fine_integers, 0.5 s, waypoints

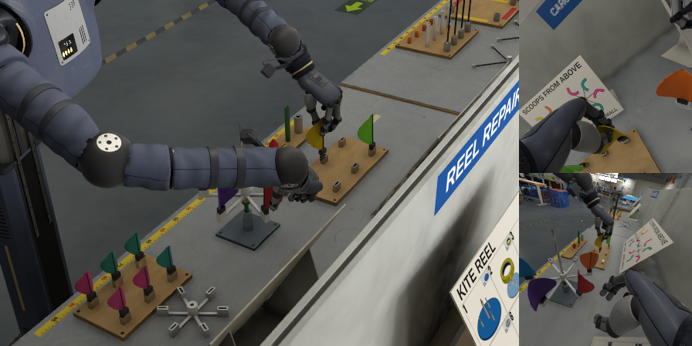R 574 -45 209, -40 15 -90, 34 94 0, 33, tips 15 23 124, 24 70 125, 6 70 125, -10 40 66, -21 39 59. L 576 270 194, 2 -1 -100, -97 26 -2, 0, tips 15 -41 124, 24 -51 125, 6 -52 125, -10 -41 57, -22 -41 51. Base. Camera 983 -1290 1139, -29 78 -55, 95 31 -5
57376,-4486,20924,-4665,-26635,-1050,3271,1516,2269,12411,2382,7044,12514,602,7035,12486,-966,4042,6560,-2125,3918,5912,57564,27037,19426,-19102,24800,-255,0,1520,-4112,12370,2416,-5085,12532,625,-5154,12485,-1012,-4137,5697,-2157,-4142,5113,0,0,0

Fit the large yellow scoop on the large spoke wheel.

57375,-4491,20930,-4667,-26642,-1049,3307,1526,2239,12417,2381,7062,12518,600,7051,12492,-969,4051,6550,-2108,3916,5901,50077,21199,23430,-19066,24705,-446,0,1711,-5618,11772,2156,-4314,12231,559,-4522,12164,-1039,-4160,5683,-2095,-4064,5163,0,0,-2
